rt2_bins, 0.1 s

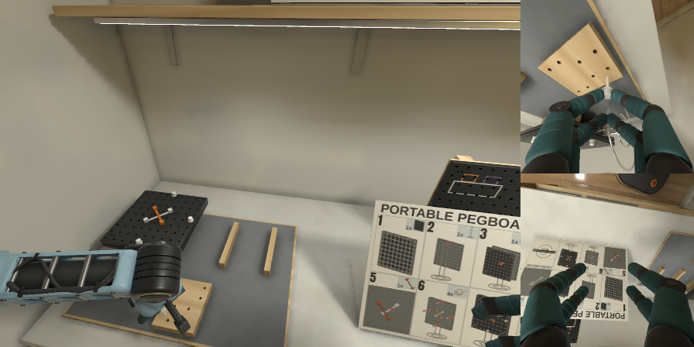R 382 -213 1155, 32 11 -94, -32 95 0, 55, tips 19 -36 131, 19 35 131, -19 36 131, -19 -36 131. L 326 346 957, 17 41 -90, -92 39 0, 7, tips 19 12 130, 19 -11 130, -19 -6 128, -19 6 128. Base. Head 21 34. Camera 135 32 1485, 77 30 -57, 36 -93 0

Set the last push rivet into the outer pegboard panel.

0 128 128 128 128 128 128 128 128 128 128 128 128 128 128 128 128 128 128 128 136 138 138 128 128 128 255 128 128 128 128 128 128 128 128 128 128 128 128 128 128 128 128 128
